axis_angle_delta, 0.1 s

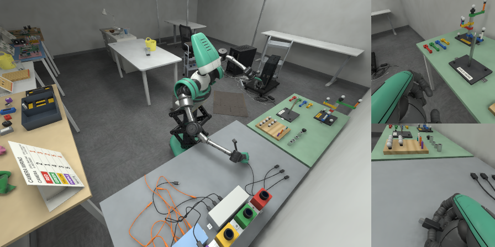R 593 -231 791, -34 37 -86, 75 66 -1, 0, tips 18 34 106, 19 55 108, 7 45 63, -10 43 56, -22 42 51. L 440 470 990, 44 -20 -88, -42 -91 0, 14, tips 17 -27 107, 17 -68 108, 6 -43 74, -10 -40 66, -21 -39 59. Base. Camera 678 -1036 1748, -44 59 -68, 79 61 2

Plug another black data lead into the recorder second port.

right position: 0.0 0.0 -0.1; rotation: 0.18 -0.21 -0.96 0.1; gripper: 0.0; thumb: 0.1 1.0 -0.5; index: 0.2 -1.0 -0.6; middle: 0.0 0.0 0.0; ring: 0.0 0.0 0.0; little: 0.0 0.0 0.0
left gripper: 1.3; thumb: 0.0 0.0 0.0; index: 0.0 0.0 0.0; middle: 0.0 0.0 0.0; ring: 0.0 0.0 0.0; little: 0.0 0.0 0.0
base: 0.0 0.0 0.0
